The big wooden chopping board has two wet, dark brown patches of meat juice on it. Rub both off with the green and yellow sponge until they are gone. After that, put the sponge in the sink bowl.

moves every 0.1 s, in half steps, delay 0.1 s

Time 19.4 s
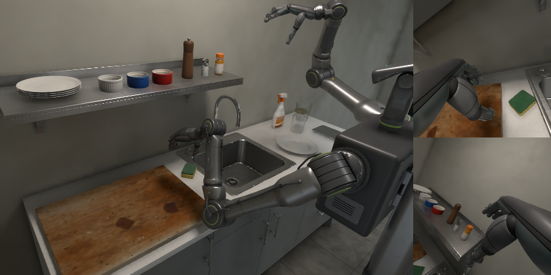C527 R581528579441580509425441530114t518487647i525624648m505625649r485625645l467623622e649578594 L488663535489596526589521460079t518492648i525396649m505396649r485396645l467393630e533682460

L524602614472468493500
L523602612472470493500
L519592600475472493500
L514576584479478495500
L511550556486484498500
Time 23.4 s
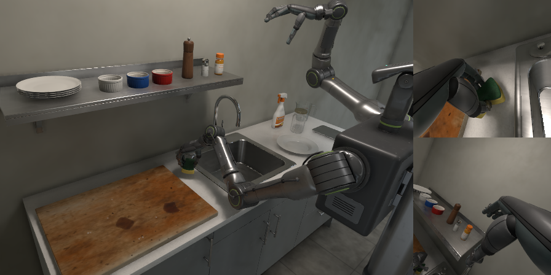C527 R582528579440580508425441530114t518487647i525624648m505625649r485625645l467623622e649578594 L489693557493600502595507469036t519474648i525421649m505420649r485423646l467422630e548682477

L407490392500510500500
L404496389500508500500t499489498r500503499
L404496389500508500500t499488498i500506499l500501500
L406496388502508499500m500503499r500504500
L406496388502508499500i500507499l500501500
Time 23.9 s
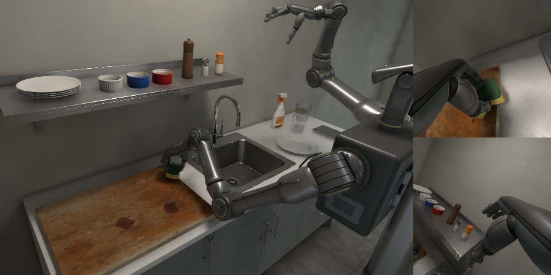C527 R581528578440580508425441530114t518487647i525624648m505625649r485625645l467623622e649578594 L470691537493600502592507462034t519473648i525421649m505421649r485424645l468424630e531682457

L406498388500508500500m500504499l500501500
L406498388500508500500t499491498l500501500
L407498387500510500500t499492499i500505499r500503499l500501500
L411496384500510500500t499493499i500504499m500502499l500501500
L414496379500512500500t499494499r500503499
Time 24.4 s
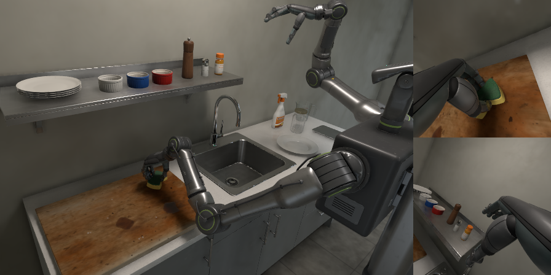C527 R581528578440580508425441530114t518487647i525624648m505625649r485625645l467623622e649578594 L452692516494600503590506456034t519474648i525422650m504422649r485425646l468425630e517676433

L420496377501516502500i499503499m500502500r500503499
L427496373501518502500t499494499
L434496370501520502500
L439496366500522500500
L444496365500524500500
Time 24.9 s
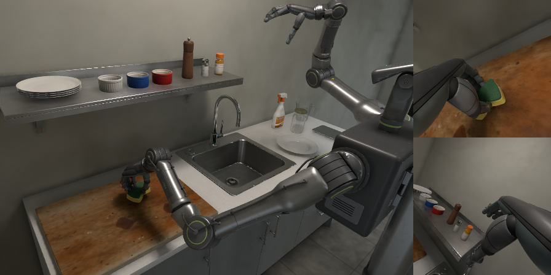C527 R581528578440580508425441530114t518487647i525624648m505625649r485625645l467623622e649578594 L436692492494600503584507446037t519476648i524421650m504422650r485426645l468426630e509667407

L449508376500522500500
L457524393501518502500
L467540420501512502500
L475548446
L488540469
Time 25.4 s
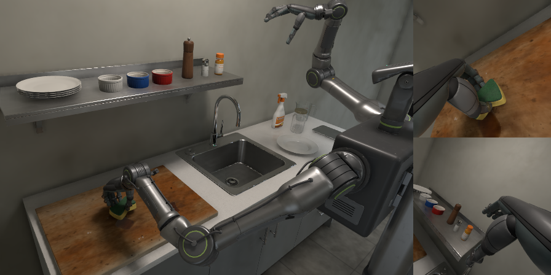C527 R581528578440580509425441530114t518487647i525624648m505625649r485625645l467623622e649578594 L426697470495600504576507436037t519476648i524421650m504422650r485426645l468426630e508660391

L495526486
L500512493500500500500
Lt499491499
hold
L502504496
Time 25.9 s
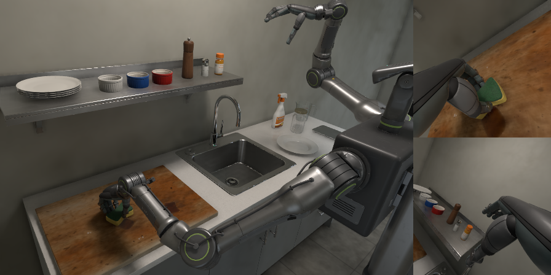C527 R582528578440580509425441530114t518487647i525624648m505625649r485625645l467623622e649578594 L425700468494600505576507435037t520476649i524421650m504422650r485426645l468426630e508661390

hold
L505502496
L527504476
L558504448
L585504420
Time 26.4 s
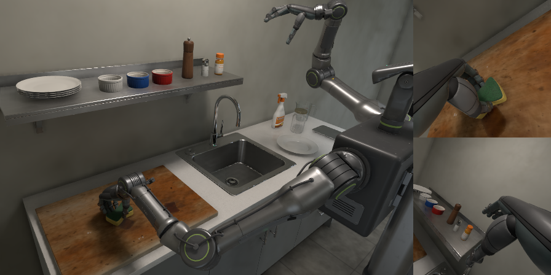C527 R581528579441580508425441530114t518487647i525624648m505625649r485625645l467623622e649578594 L427700467494600505576507435037t520476649i524420650m504422650r485426645l468426630e510661386

L602502406t498493499r501502499
L563502437
L497502490
R502500503 L435502540t498494499i500504499r500501500
L401504568
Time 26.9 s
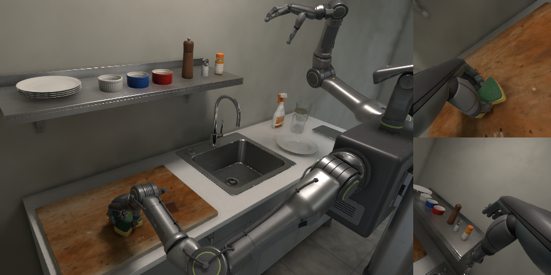C527 R582527577440580509425441530114t518487647i525624648m505625649r485625645l467623622e649578594 L436700456494600505576508435038t520477649i524421649m504422650r485425645l468426630e513658374

L433502541t499491499
R500498500 L499502491t499488498i500504499r500502499
R506496495 L558500440t499486498i500505499
L591498411t499486498m501503499
L598490431500510500500r500502499
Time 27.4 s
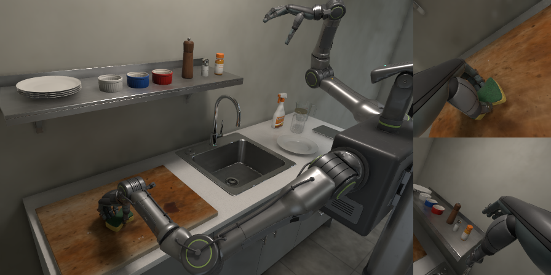C527 R581528578441580508425441530114t518487647i525624648m505625649r485625645l467623622e649578594 L432700456494600504576507436035t519474648i524421649m504422650r485424645l468426630e512657373

L593478474500524500500m500503499
L581474515499536498500t499491499
L573476539499542498500t499492499i500504499m500502499r500501500
L570482545499546498500t499493499
R504498499 L570488545502546499500t499493499
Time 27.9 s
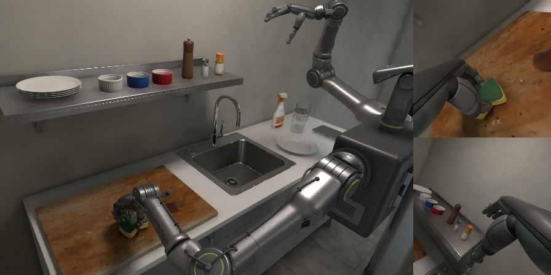C527 R581528579441580509425441530114t518487647i525624648m505625649r485625645l467623622e649579594 L446697455495600505563507423036t519475649i524421649m505422649r485424645l468426630e515651363

L571490543502548499500t499493499i500503500
L571494543502546499500t499493499
L570496545500546500500t499493499
L569496546500546500500l500501500
L569500546499546498500t499493499m500502500
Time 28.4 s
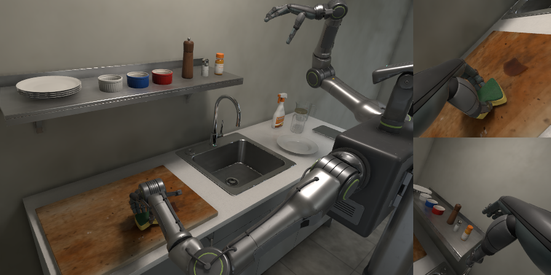C527 R581528578440580509425441530114t518487647i525624648m505625649r485625645l467623622e649578594 L459696463497600506537507407038t519476649i524420650m505422649r485424645l468426630e515654366

L567504545500546497500t499493499
L569514544500546497500
L567524545502546499500t499493499
L556524566500538500500
L540516595
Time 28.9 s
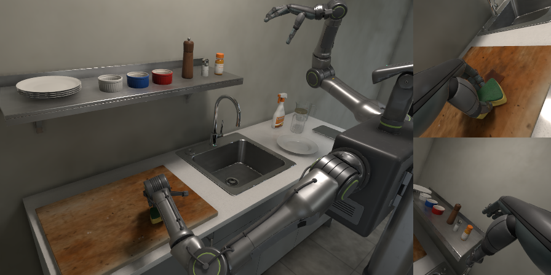C527 R581528578441580509425441530114t518487647i525624648m505625649r485625645l467623622e649578594 L472699472499600507507507400039t519478649i524420650m505422650r485424645l468427630e516663374

L525508623
L517504636t500490499
L515502585t500489499m500502499
L517502503
L519502421
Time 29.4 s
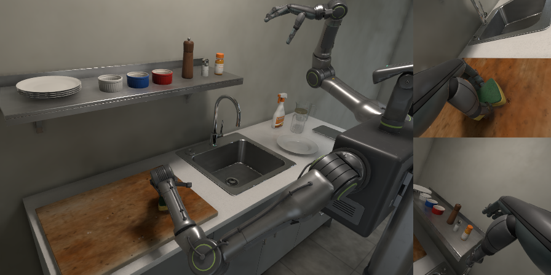C527 R581528579441580509425441530114t518487647i525624648m505625649r485625645l467623622e649578594 L476700492500600506499506400040t518480649i524422650m505423649r485424645l468427630e515673394

L522500377t500488499i500503499
L520502416t500491499
L516502495
R502500503 L513502575t500493499
L512502622
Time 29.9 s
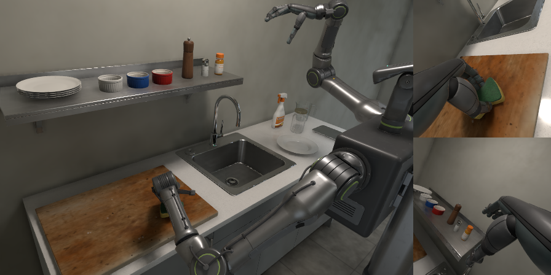C527 R582527577440580509425441530114t518487647i525624648m505625649r485625645l467623622e649578594 L480700482500600507499507400038t518478649i524421649m505422649r485423645l468427630e517670383

L519484625
L528460603500502500500t500489498
R506496495 L538448596496510501500t500488498i500504499
L546448600492520503500
R507496492 L550462617488530504500t500489499
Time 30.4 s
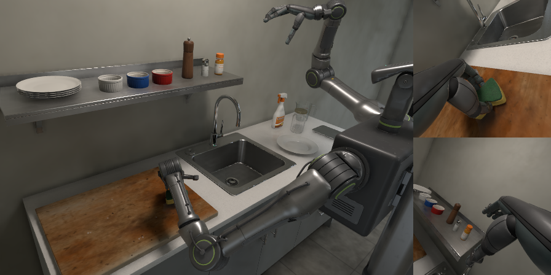C527 R581528579441580508425441530114t518487647i525624648m505625649r485625645l467623622e649578594 L484696502500600505496505400038t519477648i524421650m505422649r485424645l468427630e515677408

L554476629485536503500
L561486631485534503500
L570490630487530502500t499491498
L582490619490522503500i500504499
L591490612494516502500t499493499
